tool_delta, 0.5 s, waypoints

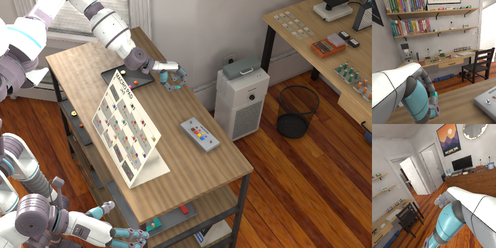R -139 1191 678, 60 58 54, 69 -4 -72, 119, tips 21 -14 152, 30 130 154, 6 130 155. L 5 1611 1638, 43 87 -26, -83 27 -48, 4, tips 24 -39 134, 27 -72 136, 9 -55 81. Base. Camera 1702, 2 75 66, 100 -2 0

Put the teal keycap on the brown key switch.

R500500500500500500500t500500500 L661524576489452477496t500496498i501504498m500500500 B500500500
